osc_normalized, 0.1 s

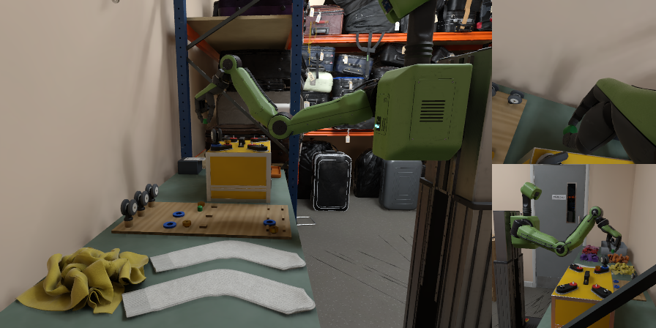R 674 -292 323, 0 1 -100, 94 -34 0, 4, tips 16 32 124, 17 59 125, 7 45 63, -11 43 55. Base. Camera 456 862 391, 5 -98 -20, -100 -5 0

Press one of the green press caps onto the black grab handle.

[0.002, 0.004, 0.000, 0.000, 0.000, 0.000, 1.00, 0.000, 0.000, 0.000, 0.000, 0.000, 0.000, 0.000, 0.000, 0.000, 0.000, 0.000, 0.000, -0.004, 0.000, -0.004]
